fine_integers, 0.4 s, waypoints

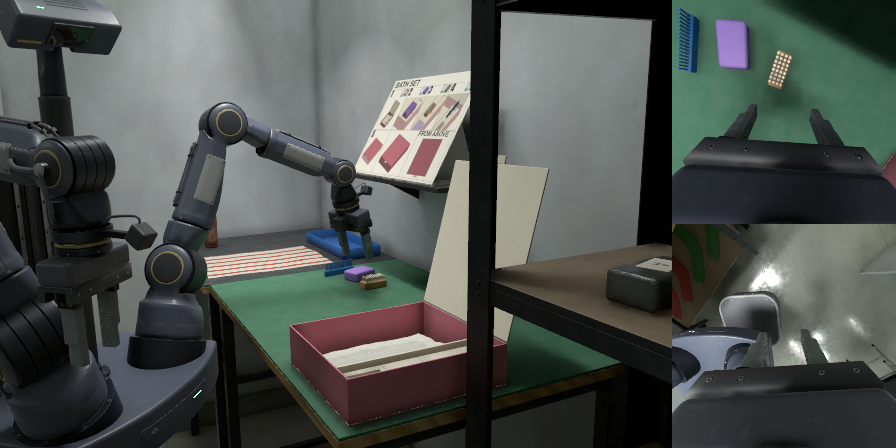R 266 -300 992, 0 1 -100, 3 -100 -1, 48. L 370 566 912, 14 19 -97, 86 -51 2, 76. Base. Camera 755 -854 1262, -29 94 -18, 96 29 -3
26621,-29983,99247,-31282,-461,45,4759,36982,56550,91225,-26268,-14957,-3334,7624,0,0,0

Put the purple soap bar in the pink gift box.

25528,-31892,99612,-31418,9,33,5059,33318,65847,90600,-25309,-15467,-3890,7624,10,-18,-3
